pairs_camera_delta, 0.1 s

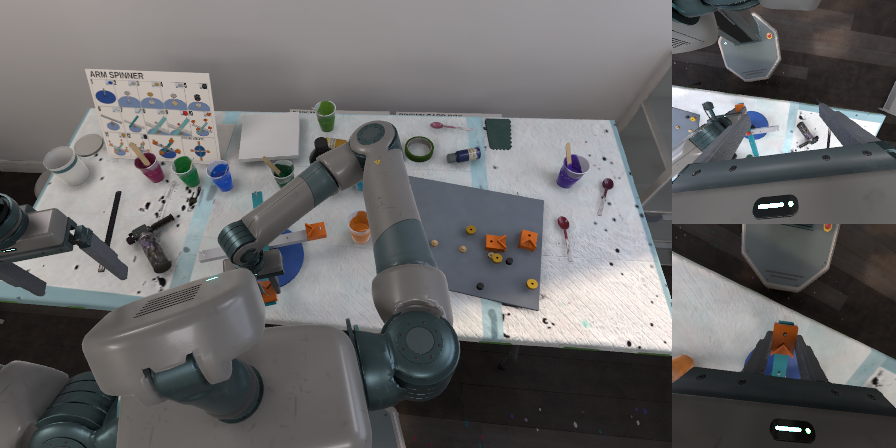R -176 170 1065, 7 51 86, -98 20 -4, 41. L -430 92 696, 7 51 86, -98 19 -3, 128. Base. Camera 1098, -7 -51 -86

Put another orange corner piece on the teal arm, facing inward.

R: position x=+0 y=+3 z=+5 grip=-40 | L: rotation rx=+0.1 ry=-0.1 rz=+0.1 | base forward=+0 left=+0 turn_left=+0.0
